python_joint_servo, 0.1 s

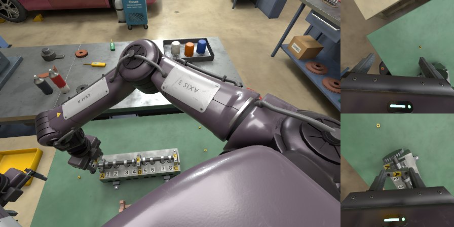R joints 89 -9 -120 69 -62 9 -49, 466 75 165, 0 0 -100, 63 -77 0, 56. L joints 12 -5 22 99 -28 -109 35, 479 306 182, 0 0 -100, 50 -87 0, 110. Torso joints 836. Base. Head -36 54. Camera 115 -41 792, 47 -35 -81, -59 -81 0
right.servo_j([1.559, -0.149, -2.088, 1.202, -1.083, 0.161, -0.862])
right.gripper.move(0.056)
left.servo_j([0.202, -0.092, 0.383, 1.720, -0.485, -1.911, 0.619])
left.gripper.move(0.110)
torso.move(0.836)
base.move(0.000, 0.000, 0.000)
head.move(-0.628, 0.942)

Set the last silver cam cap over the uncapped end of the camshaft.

right.servo_j([1.601, -0.165, -2.151, 1.222, -1.024, 0.217, -1.149])
right.gripper.move(0.046)
left.servo_j([0.203, -0.092, 0.382, 1.720, -0.484, -1.911, 0.620])
